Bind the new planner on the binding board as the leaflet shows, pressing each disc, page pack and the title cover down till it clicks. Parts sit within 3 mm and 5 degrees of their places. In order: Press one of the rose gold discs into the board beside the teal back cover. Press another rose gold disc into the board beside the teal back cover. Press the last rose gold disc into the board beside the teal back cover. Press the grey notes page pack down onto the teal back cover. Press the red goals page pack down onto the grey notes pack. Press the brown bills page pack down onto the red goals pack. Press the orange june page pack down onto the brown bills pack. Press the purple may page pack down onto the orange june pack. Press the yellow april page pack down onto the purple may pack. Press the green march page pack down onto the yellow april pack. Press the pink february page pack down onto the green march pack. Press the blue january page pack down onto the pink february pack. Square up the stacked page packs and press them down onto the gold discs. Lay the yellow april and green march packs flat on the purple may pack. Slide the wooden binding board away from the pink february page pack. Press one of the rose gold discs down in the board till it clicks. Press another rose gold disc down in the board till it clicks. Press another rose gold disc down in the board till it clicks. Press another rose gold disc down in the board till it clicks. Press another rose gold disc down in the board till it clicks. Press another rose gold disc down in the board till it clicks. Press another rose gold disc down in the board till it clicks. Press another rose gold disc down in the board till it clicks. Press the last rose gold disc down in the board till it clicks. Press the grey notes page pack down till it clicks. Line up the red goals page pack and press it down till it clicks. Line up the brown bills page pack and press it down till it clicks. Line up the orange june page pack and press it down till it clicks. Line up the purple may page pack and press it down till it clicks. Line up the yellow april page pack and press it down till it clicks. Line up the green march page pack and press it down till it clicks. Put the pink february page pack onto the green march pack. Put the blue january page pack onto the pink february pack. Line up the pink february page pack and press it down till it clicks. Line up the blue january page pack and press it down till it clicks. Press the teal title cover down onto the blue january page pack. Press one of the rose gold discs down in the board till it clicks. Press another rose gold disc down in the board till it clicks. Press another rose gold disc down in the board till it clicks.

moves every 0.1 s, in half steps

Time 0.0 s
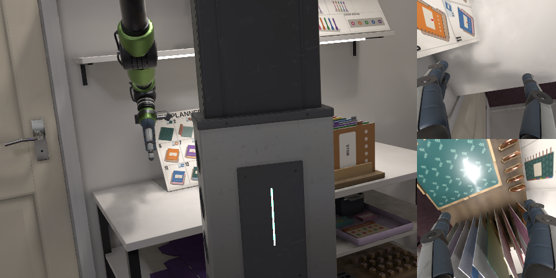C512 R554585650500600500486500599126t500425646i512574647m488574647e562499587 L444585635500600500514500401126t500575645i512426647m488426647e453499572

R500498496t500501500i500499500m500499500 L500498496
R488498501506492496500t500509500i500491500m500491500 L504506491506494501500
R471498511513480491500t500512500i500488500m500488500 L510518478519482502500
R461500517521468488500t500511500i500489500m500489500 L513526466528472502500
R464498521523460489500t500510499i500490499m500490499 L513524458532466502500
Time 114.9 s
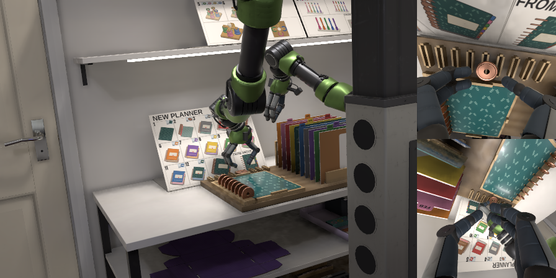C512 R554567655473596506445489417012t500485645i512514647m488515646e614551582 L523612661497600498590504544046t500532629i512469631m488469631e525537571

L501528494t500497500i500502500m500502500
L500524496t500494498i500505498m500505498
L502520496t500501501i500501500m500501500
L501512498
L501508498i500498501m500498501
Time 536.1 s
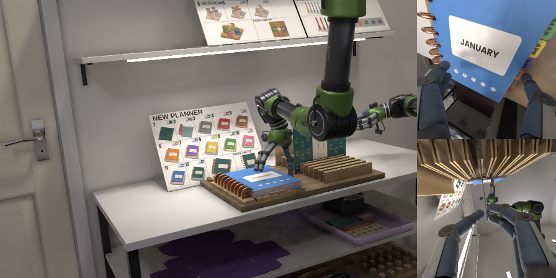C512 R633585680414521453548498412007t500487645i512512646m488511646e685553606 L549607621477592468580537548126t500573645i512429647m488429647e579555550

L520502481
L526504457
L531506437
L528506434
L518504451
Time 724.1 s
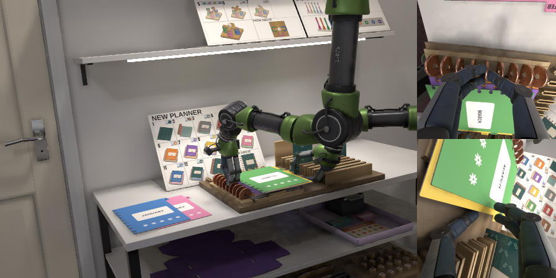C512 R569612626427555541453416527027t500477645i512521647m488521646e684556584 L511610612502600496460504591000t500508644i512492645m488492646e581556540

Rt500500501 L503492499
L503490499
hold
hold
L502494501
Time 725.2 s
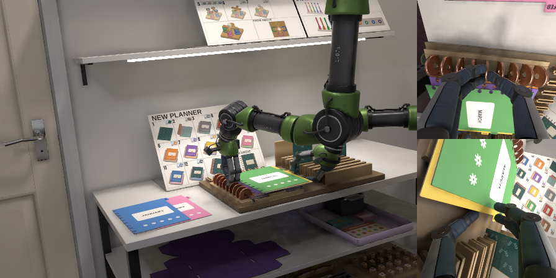C512 R569612626427555541453416527026t500478645i512521647m488521646e684556584 L511610612502600497460503592000t500509644i512491646m488491646e581556539

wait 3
Lt500486493i500511495m500512495
L502500501t500500501i500501500m500501500
Rt500500501 Lt500501500i500499500m500499500
L502500501t500501500i500499500m500499500
L502498501
Rt500499500 L502494501t500500499
L502490501
L502486501
L502482501i500502499
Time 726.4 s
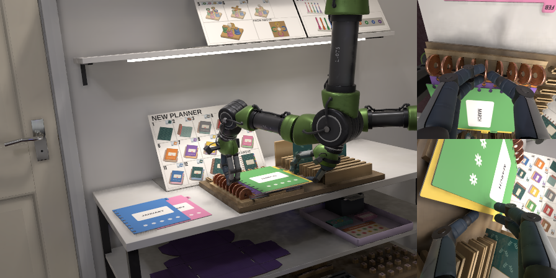C512 R569612626427555541453416527027t500477646i512521647m488521646e684556584 L511609612501600497460503592004t500510644i512489646m488489647e581556540

L501478503m500502499
L498480508
L493484519t500501501i500499501m500499500
L490492526t500502501m500498500
L488498530t500503502i500498501
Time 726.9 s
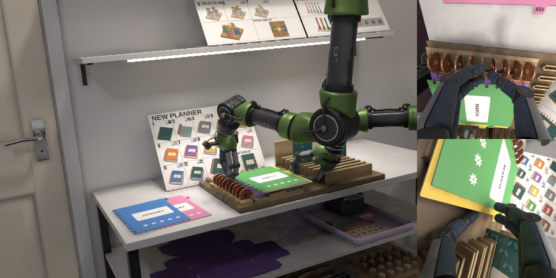C512 R569612626427555541453416527027t500477646i512521647m488521646e684556584 L509605615501600497460503592004t500511644i512489646m488489646e579555542

L491502524
L496506514t500502501
Li500499500
hold
Rt500500499 L503500499
hold
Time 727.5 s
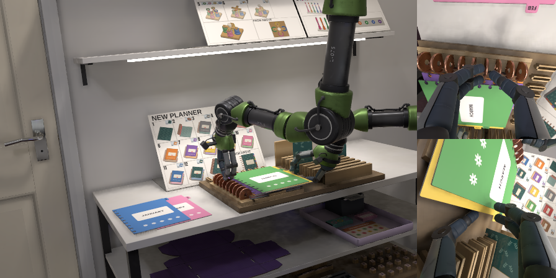C512 R569612626427555541453416527026t500478645i512521647m488521646e684556584 L508606618501600497460503592008t500513646i512488646m488488646e577555544

hold
hold
Rt500500501 L503502499
L503506499
L503510499
L503510499
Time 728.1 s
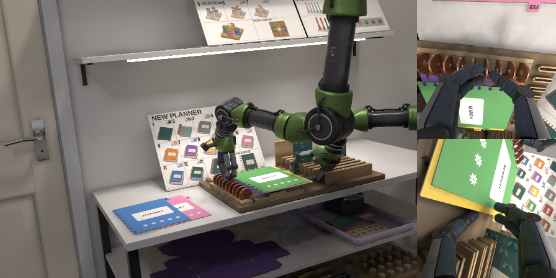C512 R569612626427555541453416527026t500478646i512521647m488521646e684556584 L508608618501600497460503592008t500513646i512488646m488488646e577555544

L503508499
L503506499
L503504499
hold
hold
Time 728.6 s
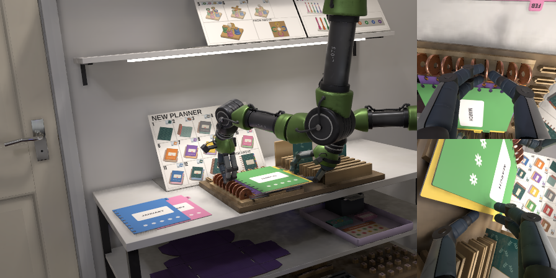C512 R569612626427555541453416527026t500478646i512521647m488521646e684556584 L508609618501600497460503592007t500512645i512488646m488488646e577555544

Rt500499500 Lt500502500
hold
Lt500502501
Lt500503501
hold
Lt500498501i500504500m500503501
L503500499t500497500m500504500
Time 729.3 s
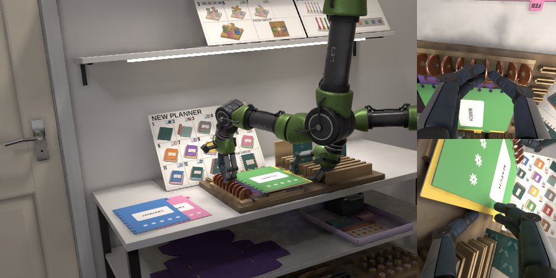C512 R569612626427555541453416527027t500478646i512521647m488521646e684556584 L508609618501600497460503592005t500512645i512489646m488489647e577555544

L503502499t500496500i500505500m500504500
Lt500499500i500505500
Rt500500499 L503502499t500497499i500502499m500503499
Lt500493497i500505498m500505498
L503504499t500489494i500507496m500508496
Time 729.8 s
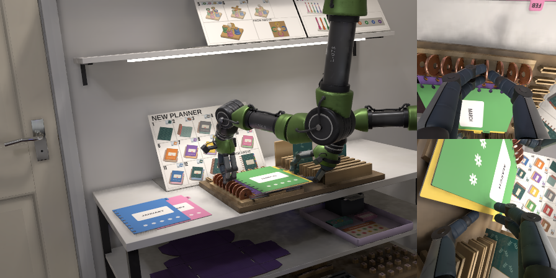C512 R569612626427555541453416527026t500478645i512521647m488521646e684556584 L508610618501600497460503592001t500510645i512492647m488491646e577555544

Lt500490495
Lt500490496i500508497m500508497
Rt500499501
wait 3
L503498499
L503496499
L503494499
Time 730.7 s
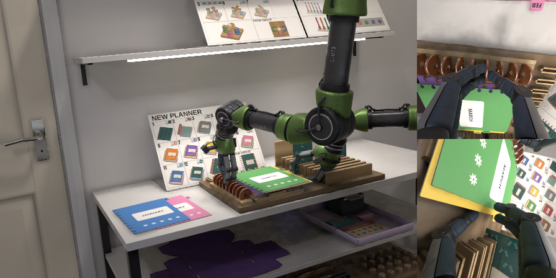C512 R569612626427555541453416527027t500477646i512521647m488521646e684556584 L508610618501600497460503592001t500509645i512492646m488491646e577555544

L503492499
L503490499
L503490499
hold
hold
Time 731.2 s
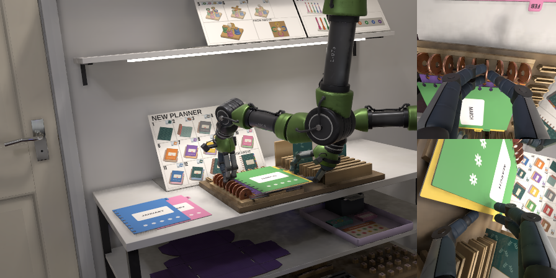C512 R569612626427555541453416527027t500477646i512521647m488521646e684556584 L508608618501600497460503592001t500509645i512492647m488491646e577555544

hold
L502500501t500488494i500511495m500511495
L502504501t500479489i500518491m500518492
L503506499t500473483i500523487m500523488
Rt500501500 L503506499t500473483
L503504499
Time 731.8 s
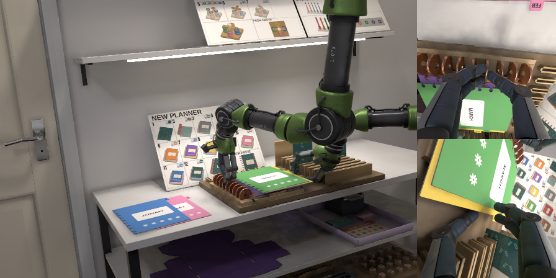C512 R569612626427555541453416527027t500478646i512521647m488521646e684556584 L508609618501600497460503592000t500508644i512492646m488492646e577555544

L502504501m500523488
L503506499
L503510499
L503514497
Rt500499499 L503520497
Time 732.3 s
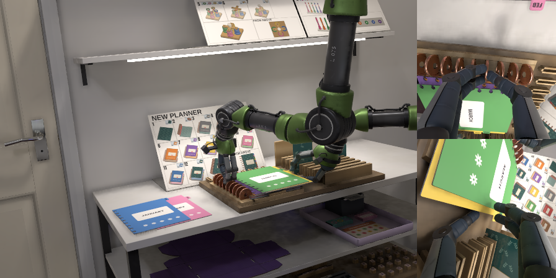C512 R569612626427554541453416527025t500479646i512521647m488521646e684556584 L508610618501600497460503592000t500508644i512492646m488492646e577555544

hold
Rt500498500 L503520497498500499500
hold
hold
L503514497
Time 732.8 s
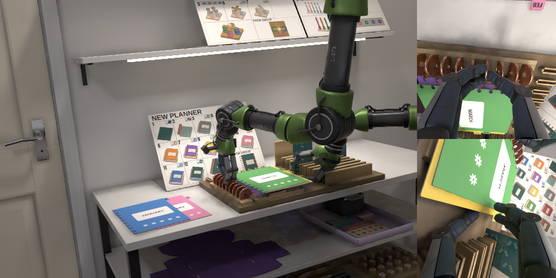C512 R569612626427554541453416527026t500478645i512521647m488521646e683556584 L508610618501600497460503591000t500507644i512492646m488492646e576555544

L503508499
L503502499
L503498499
L503496499
L503492499
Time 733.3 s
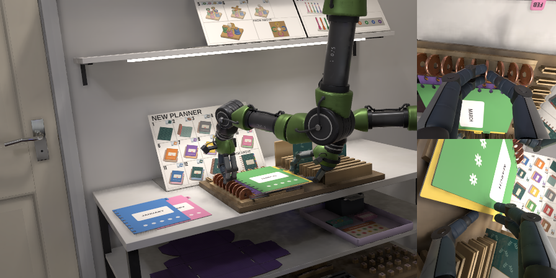C512 R569612626427555541452416527027t500477645i512521647m488521646e684556584 L508610618502600496460504591000t500508644i512492646m488492646e577555544

hold
L502490501
hold
hold
hold
hold
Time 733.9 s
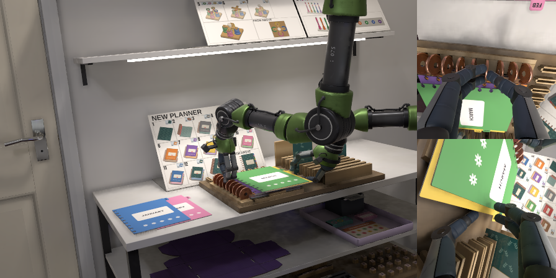C512 R569612626427555541453416527027t500477645i512521647m488521646e684556584 L508609618502600496460504591000t500508644i512492646m488492646e577555544

L500500500
Rt500500501 L501506498
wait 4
Rt500500499 Lt500486493i500512495m500512495
L502500501t500500501i500501500m500501500
Lt500501500i500499500m500499500
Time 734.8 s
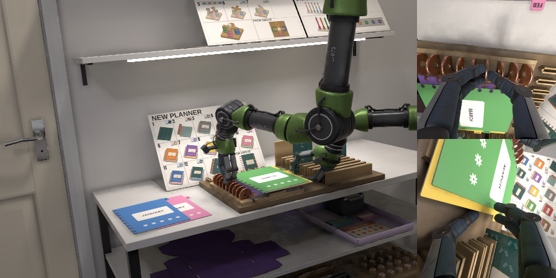C512 R569612626427555541453416527026t500478645i512521647m488521646e684556584 L508610618501600497460504591002t500509645i512491646m488491647e577555544

Lt500502500i500498500m500498500
Lt500501499
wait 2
L503500499t500499500
L503498499i500501499
L502494501
L502490501
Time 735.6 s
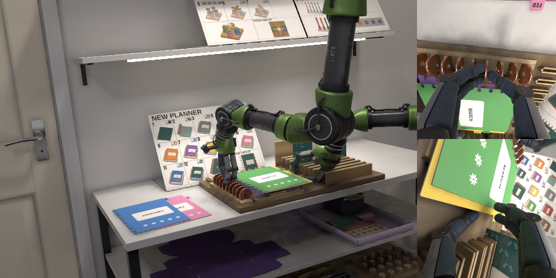C512 R569612626427555541453416527026t500478645i512521647m488521646e684556584 L508609618502600496460504591004t500510644i512489646m488489647e577555544

L502486501
L502482501m500501499
L502480501i500502500m500502499
L498480508i500501500m500500499
Rt500499501 L493484519t500502501i500499501m500499501
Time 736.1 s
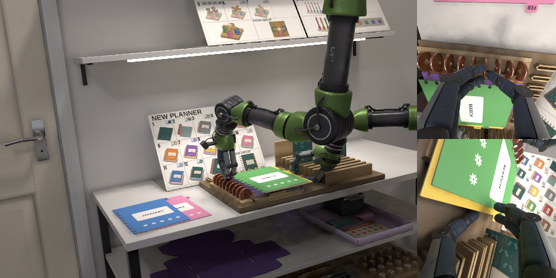C512 R569612626427555541453416527026t500478645i512521647m488521646e684556584 L508606619501600497460504592003t500509644i512490646m488489646e576555544

L489490528t500503501i500498501m500498501
L488496530t500503501
L491502524
L496506514t500502501i500499500
hold
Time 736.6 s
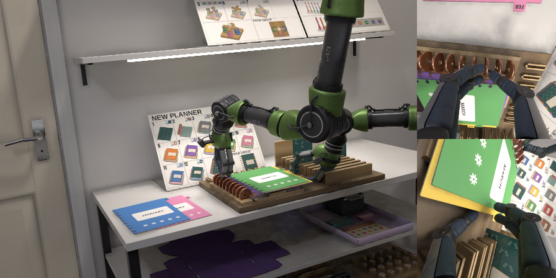C512 R569612626427555541453416527027t500477646i512521647m488521646e684556584 L505606624502600497460504591008t500513645i512488647m488488647e573554548

Rt500501499
L503500499
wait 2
L503504499
L503508499
Rt500499500 L503512499
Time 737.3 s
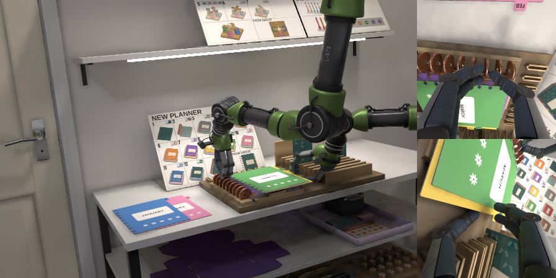C512 R569612626427555541453416527026t500478645i512521647m488521646e684556584 L505607624501600497460504592009t500513646i512488646m488488647e573554548

L503510499
L503510499
L503508497
hold
hold
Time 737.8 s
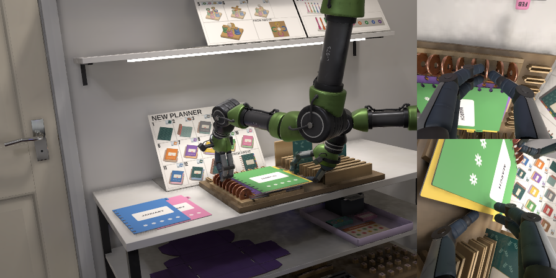C512 R569612626427555541453416527026t500478645i512521647m488521646e684556584 L506609624501600497460504591007t500512645i512488646m488488646e573554548

hold
Lt500502500
hold
Rt500499501
Lt500497501i500504500m500504500
hold
L503502499t500496500i500505500m500505500
L503502499t500499500i500501500m500501500
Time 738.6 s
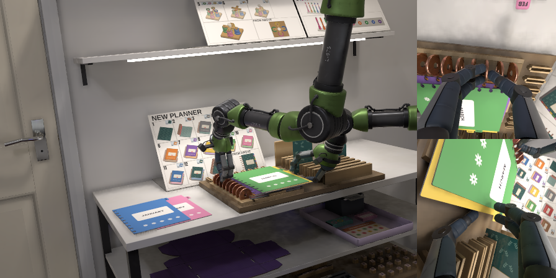C512 R569612626427555541453416527027t500477646i512521647m488521646e684556584 L506609624501600497460504591003t500510646i512491647m488491647e573554548

Lt500495497i500503498m500503498
Rt500500499 L503504499t500491496i500506497m500506497
Lt500489495i500508497m500508497
Rt500500499 Lt500490496m500508497
Lt500491496
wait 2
L503498499
L503496499
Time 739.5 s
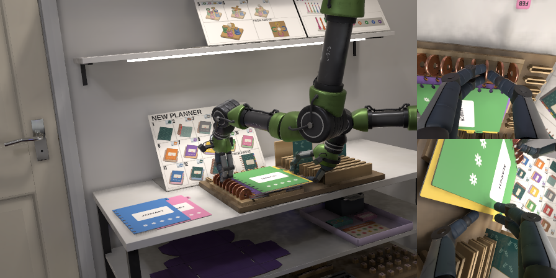C512 R569612626427555541453416527026t500478645i512521647m488521646e684556584 L506610624501600497460504591000t500509645i512491646m488491646e573554548

Rt500500501 L503494499
L502490501
L502490501
L502490501
hold
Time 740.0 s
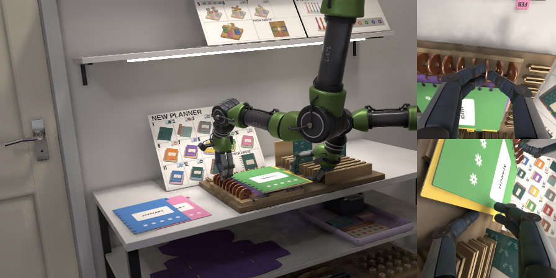C512 R569612626427555541453416527026t500478646i512521647m488521646e684556584 L506609624502600497460504591001t500509645i512491646m488491646e573554548

hold
hold
L503500499t500488494i500510495m500510495
L503502499t500479488i500517491m500517491
Rt500499499 L503506499t500473483i500522488m500523488
L503506499i500522488
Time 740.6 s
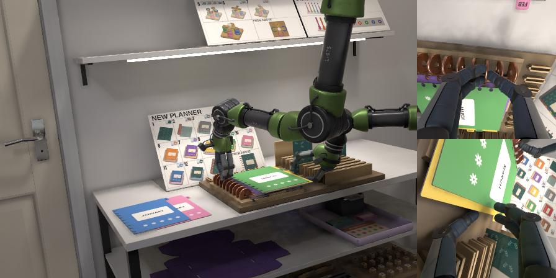C512 R569612626427555541453416527026t500478645i512521647m488521646e684556584 L506609624502600497460504592000t500508644i512492646m488492646e573554548

L503506499
L503504499m500523488
L503506499
L503510499
L503514497
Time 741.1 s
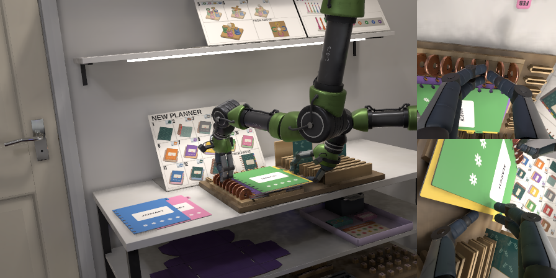C512 R569612626427554541453416527027t500478645i512521647m488521646e684556584 L506610624501600497460504591000t500508644i512492646m488492646e573554548

Rt500500501 L503520497
hold
hold
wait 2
L503514497
Rt500499500 L503508497
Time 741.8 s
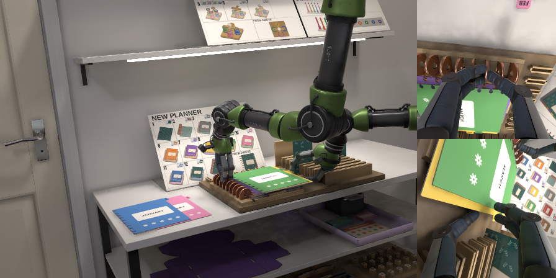C512 R569612626427554541453416527026t500478646i512521647m488521646e684556584 L506610624501600496460504591000t500508644i512492646m488492646e572554548

L503502499
L503498499
L503496499
L503492499
L503490499
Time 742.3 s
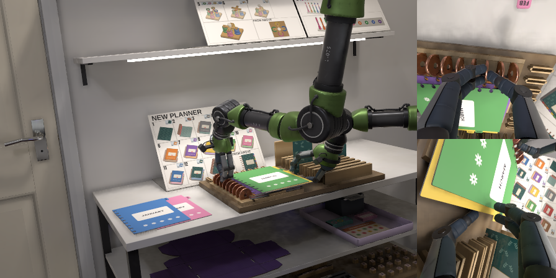C512 R569612626427555541453416527027t500477646i512521647m488521646e684556584 L506610624502600496460504592000t500508644i512492646m488492646e573554548

Rt500500499
hold
hold
hold
L502500501
L502504501
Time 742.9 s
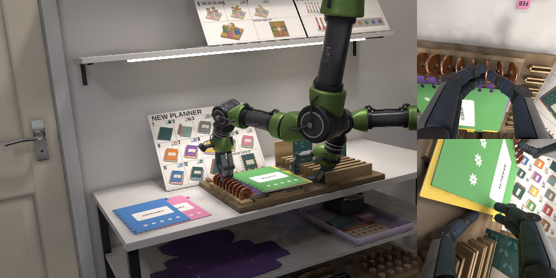C512 R569612626427555541453416527026t500478645i512521647m488521646e684556584 L506610624502600496460504591000t500508644i512492646m488492646e573554548

hold
Rt500499501
L503500499
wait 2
Lt500480489i500517492m500517492
Lt500493497i500506498m500506498
Lt500501500i500499500m500499500
Rt500501500 L502500501t500502500i500498500m500498500
hold
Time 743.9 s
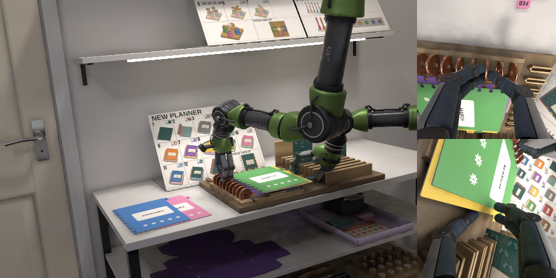C512 R569612626427555541453416527026t500478646i512521647m488521646e684556584 L506610624501600497460504591003t500510644i512490646m488490646e573554548

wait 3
L503498499
L503496499
L502492501
Rt500499499 L502488501
L502484501
L502480501i500502499m500502499
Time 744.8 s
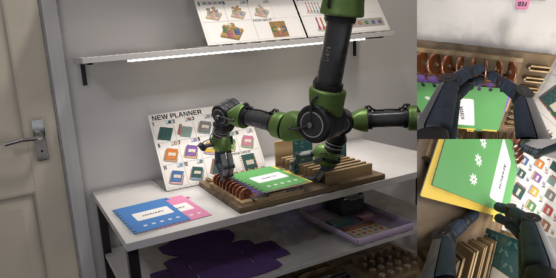C512 R569612626427555541453416527026t500478645i512521647m488521646e684556584 L506608624502600497460504591005t500510644i512489646m488489646e573554548

Rt500499500 L500478504
L496482514t500501500i500501500m500499500
L490486522t500502501i500499501
Rt500499501 L487494527i500498501m500498501
L487500527t500502501
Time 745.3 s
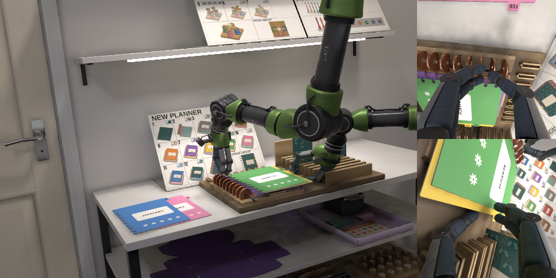C512 R569612626427555541453416527027t500477645i512521647m488521646e684556584 L504605627502600497460504592006t500512645i512489646m488489646e570553551

L493504519
L498506510i500499500
hold
Rt500501500 Lt500501500
hold
hold
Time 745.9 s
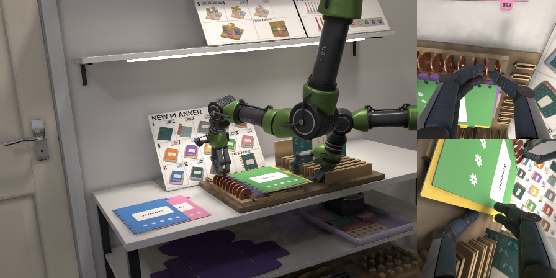C512 R569612626427555541453416527026t500478646i512521647m488521646e684556584 L503606630501600497460504592008t500513645i512488646m488488647e569553553

L503504499
L503508499502500501500
L505510498
L503510497
L503508497
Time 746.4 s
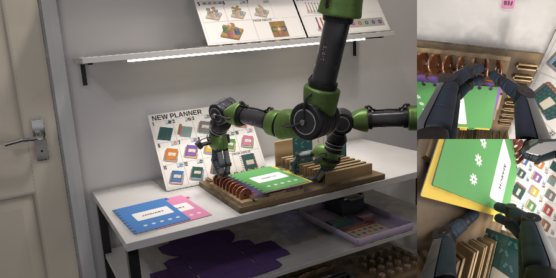C512 R569612626427555541453416527026t500478646i512521647m488521646e684556584 L503609630501600497460503592009t500513645i512488646m488488647e569553552

L503506499
L503504499
Rt500499499
Lt500501501
hold
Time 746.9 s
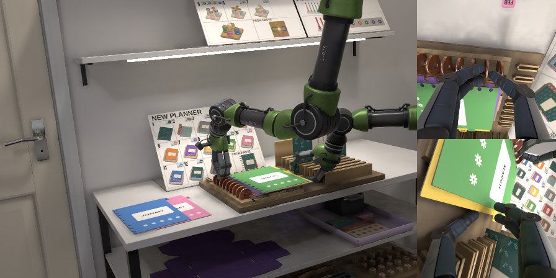C512 R569612626427555541453416527026t500478645i512521647m488521646e684556584 L503609630501600497460503592007t500512645i512488646m488488646e569553552

Rt500499500 Lm500499500
Lt500502501
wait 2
Rt500500501 L503502499t500496500i500504500m500504500
hold
L503504499t500495500i500504500
Lt500499500i500501500m500501500
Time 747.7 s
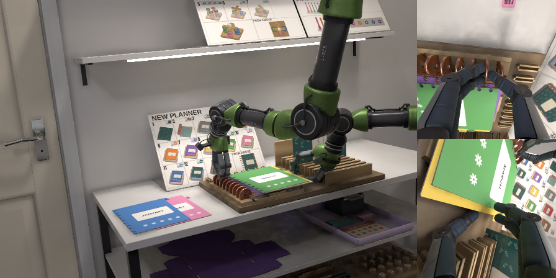C512 R569612626427555541453416527026t500478646i512521647m488521646e684556584 L503610630501600497460503592002t500510646i512490647m488491647e569553552

Lt500495497i500504498m500503498
Lt500491495i500507497m500506497
Lt500490495i500507497m500507497
Li500507497
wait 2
L503498499
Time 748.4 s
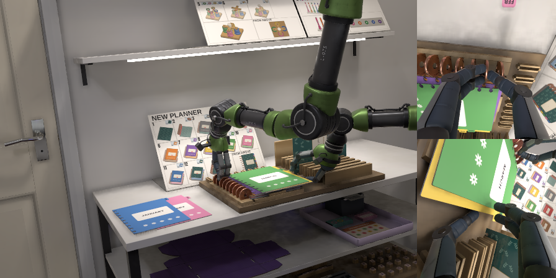C512 R569612626427555541453416527026t500478646i512521647m488521646e684556584 L503610630501600497460503592001t500509645i512491646m488491646e569553552

L503496499
Rt500499499 L503492499
L503490499
L503488499
hold
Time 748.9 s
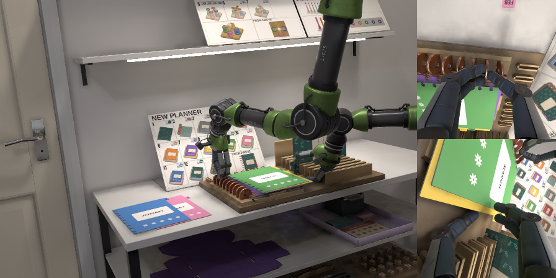C512 R569612626427555541453416527027t500477645i512521647m488521646e684556584 L503609629501600497460503592001t500509645i512491646m488491646e569553552

hold
hold
Rt500500501 L502496501
hold
hold
L503500499t500488495i500509496m500510496
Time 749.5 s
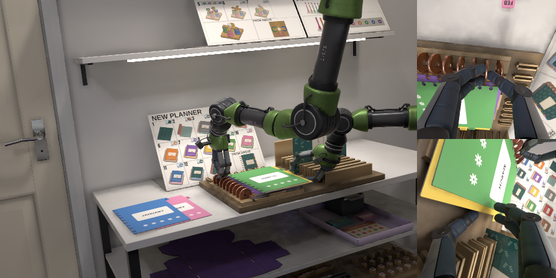C512 R569612626427555541453416527027t500477646i512521647m488521646e684556584 L503608630501600497460503592001t500509645i512491646m488491646e569553552

L503504499t500480489i500517492m500517492
L503506499t500473483i500522488m500522488
L503506499m500522488
L503506499i500522488
L503506499
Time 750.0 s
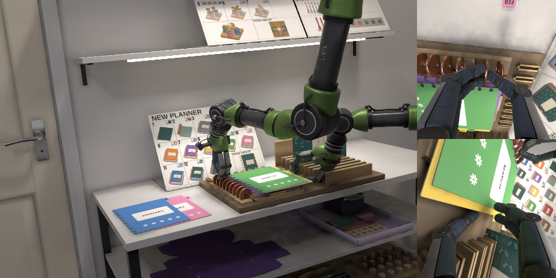C512 R569612626427555541453416527027t500478646i512521647m488521646e684556584 L503609629501600497460503592000t500507644i512492646m488491646e569553552

L503506499
L503510499
L503514497
L504518495
L504520495
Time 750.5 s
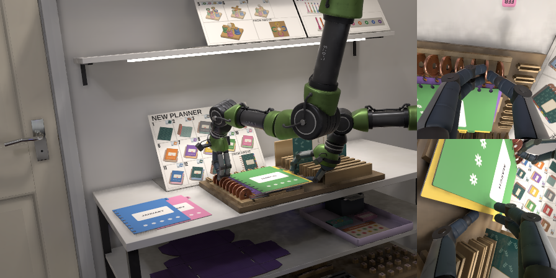C512 R569612626427554541453416527026t500478646i512521647m488521646e684556584 L503610630501600497460503592000t500507644i512492645m488492645e569553552

Rt500500499
hold
hold
Rt500499500 L503514497
L503508497
L503502499
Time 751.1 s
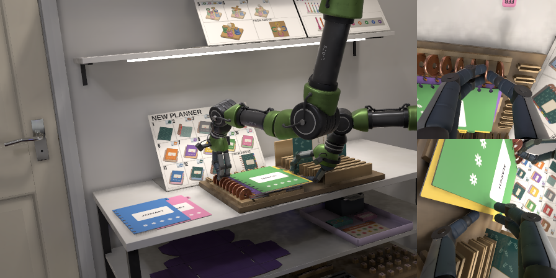C512 R569612626427555541453416527026t500478645i512521647m488521646e684556584 L503610630501600497460503591000t500507644i512492645m488492645e569553553

L503498499
Rt500498501 L503494499
L503492499
L503490499
L503490499
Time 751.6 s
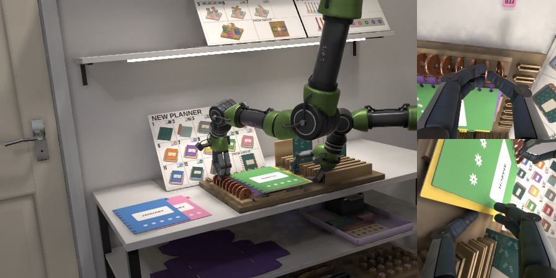C512 R569612626427555541453416527027t500477646i512521647m488521646e684556584 L503610630501600497460503592000t500507644i512492646m488492645e569553552

L503490499
hold
Rt500501500
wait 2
L503500499
L503506499
hold
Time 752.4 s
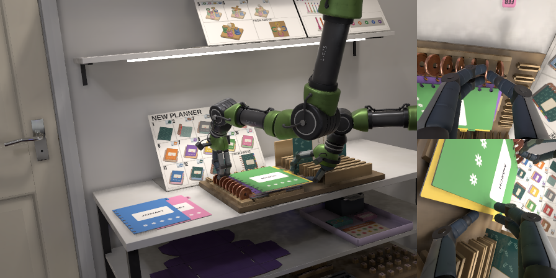C512 R569612626427555541453416527026t500478646i512521647m488521646e684556584 L503610630501600497460503592000t500507644i512492646m488492645e569553552

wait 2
Lt500486493i500511495m500511495
Lt500499500i500501500m500501500
Rt500500499 L502500501t500501500i500499500m500499500
L502498501t500501500i500499500m500499500
L502498501
Rt500499500 L502494501
